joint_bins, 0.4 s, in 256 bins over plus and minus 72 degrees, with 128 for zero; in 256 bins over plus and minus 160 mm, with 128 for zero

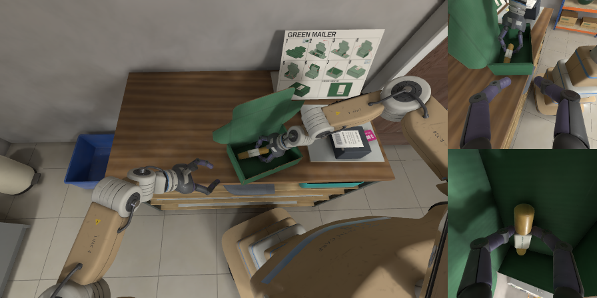R joints 94 11 -119 93 -39 -14 -7, 458 -45 32, 32 32 -89, -95 13 -29, 26, tips 0 -21 146, 0 22 146. L joints 79 60 -78 103 -54 30 143, 394 187 179, 1 -79 -62, -100 -1 0, 40, tips 0 29 146, 0 -28 147. Torso joints 490. Base. Camera 193 235 810, 39 -17 -91, -39 -92 0

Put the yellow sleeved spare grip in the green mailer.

128 128 128 128 128 128 128 109 128 109 129 128 148 129 128 128 128 128 128 128 128 82 128 128 128 128 128 128 128 128 128 128
